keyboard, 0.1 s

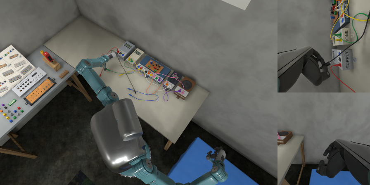R 455 1266 175, -24 86 45, 88 0 47, 9, tips 17 30 107, 18 64 108, 6 43 74. L -296 1354 1076, -13 63 76, -92 21 -33, 1, tips 19 -35 106, 19 -56 108, 7 -45 63. Base. Camera 1527, -3 90 44, 100 3 0

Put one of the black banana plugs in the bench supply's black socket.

L> d11 r2 w21 i1 q1 j1 x1 thumb 0 -1 -1 index 1 1 -2
